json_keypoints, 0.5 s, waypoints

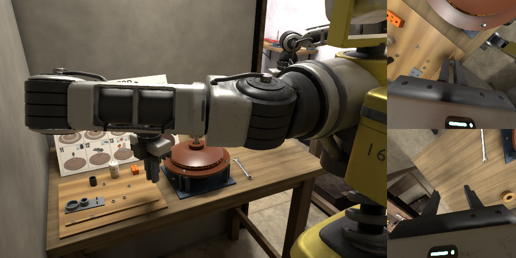R 419 -209 198, 0 0 -100, 38 93 0, 58. L 383 285 89, 0 0 -100, -93 -36 0, 11. Base. Camera -253 493 542, 80 -42 -42, -47 -88 -1
{"right": {"points": [419.0, -209.5, 317.8, 404.3, -245.6, 197.7, 434.0, -173.1, 197.9]}, "left": {"points": [382.3, 284.6, 209.3, 368.1, 279.2, 89.3, 397.0, 290.4, 89.4]}, "base": [0.0, 0.0, 0.000]}

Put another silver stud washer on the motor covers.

{"right": {"points": [418.9, -209.6, 317.8, 404.4, -245.7, 197.7, 433.9, -173.0, 197.9]}, "left": {"points": [379.5, 194.6, 231.2, 368.8, 186.1, 111.2, 390.5, 204.0, 111.3]}, "base": [0.1, 0.0, 0.000]}
